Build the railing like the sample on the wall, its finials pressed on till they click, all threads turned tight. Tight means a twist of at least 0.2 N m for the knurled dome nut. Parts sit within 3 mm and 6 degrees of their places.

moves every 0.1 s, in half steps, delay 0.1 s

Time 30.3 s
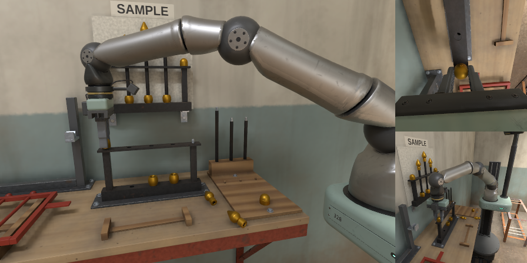C511 R435541400500600500510500400026e523477379

R501504497500600500500
R501504497500606500500
R501504497500608500500
R501504497497610499500
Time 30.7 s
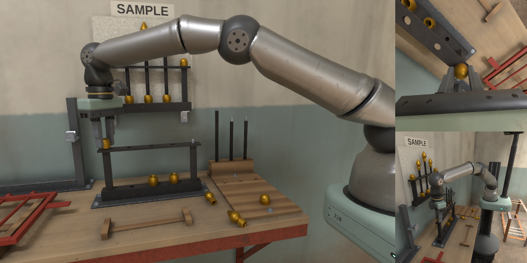C511 R435541400500600500436500423026e522477376

R501504497497610499500
R499504498500610500500
R499504498500610500500
R499504498500608500500
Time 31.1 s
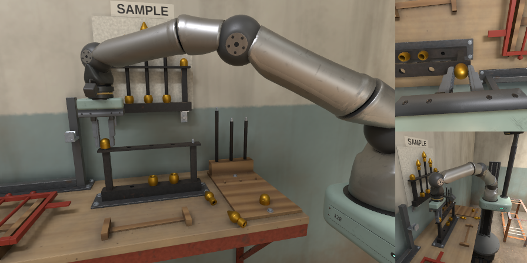C511 R435541400500600500400500496026e522478373

R499504498500608500500
R499504498498610501500
R499504498498610501500
R499504498499610498500
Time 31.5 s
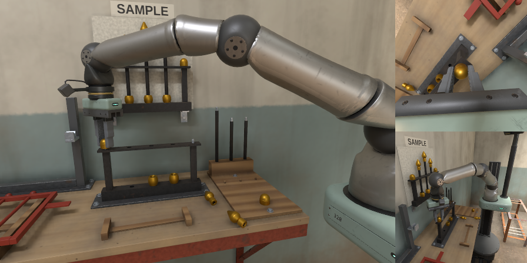C511 R435541400499600500429500570026e521479371

R499504498499610498500
R499504498500602500510
R499504498500560500509
R499504498498508501500
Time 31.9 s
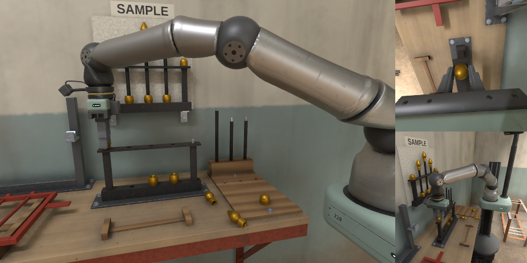C511 R435541400500600500488500599035e520480369

R500500500500452500500
R500498500500412500500
R498500501500396500500
R501500502500392500500
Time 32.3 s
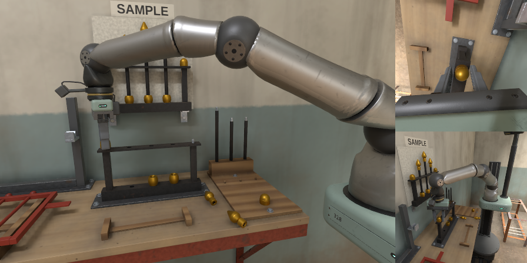C511 R435541400500600500438500578035e521479371

R500500500500392500500
R500500500500392500500
R501500502500392500500
R500500500500392500500
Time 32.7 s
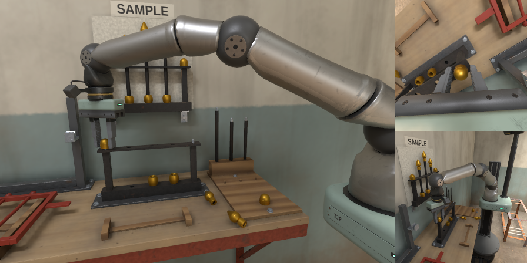C511 R435541400500600500400500507035e521478374

R500500500500392500500
R500500500501392502500
R500500500501392502500e503494505
R500500500500392500500
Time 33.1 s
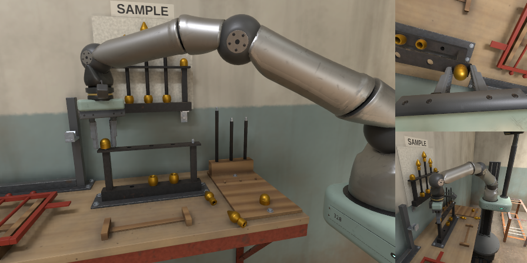C511 R435541400499600500428499431035e523477376

R499502498500392500500
R501500502500392500500
R501500502500392500500
R500500500500392500500
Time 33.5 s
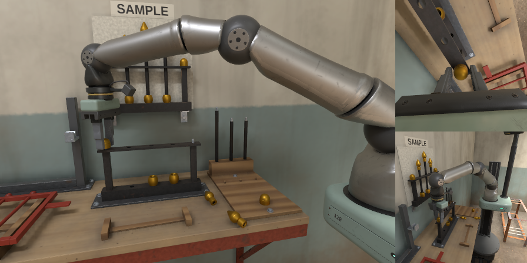C511 R435541400500600499503499400035e523477379

R500500500500392500500
R499500498500392500500
R500502500500392500500
R500500500501392502500
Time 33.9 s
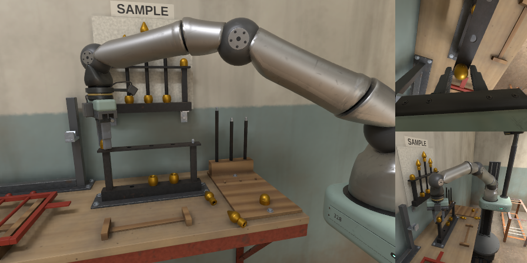C511 R435541400500600499576499434035e523477382

R500500500501394502500
R502500499500392500500
R500500500500392500500
R500500500501400502465
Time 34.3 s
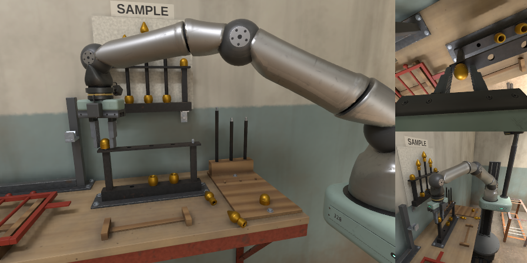C511 R435541400500600499599500511035e524477385

R500500500500442500500
R500500500500494500500
R500500500500548500500
R500500500500590500500
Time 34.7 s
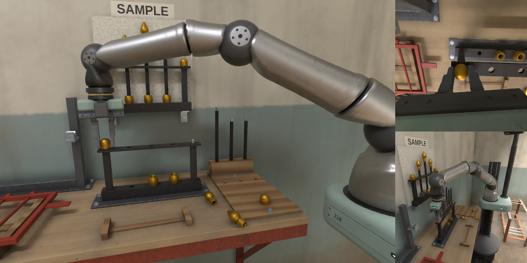C511 R435541400500600499598500521026e524477386

R500500500500606500500
R500500500500600500500
R500500500500562500500
R500500500500522500500
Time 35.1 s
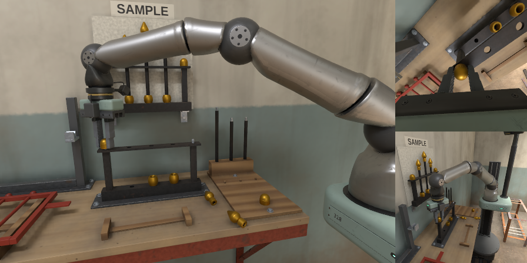C511 R435541400500600500590500456026e524476383

hold
hold
R500500500500544500500
R500500500499592498500
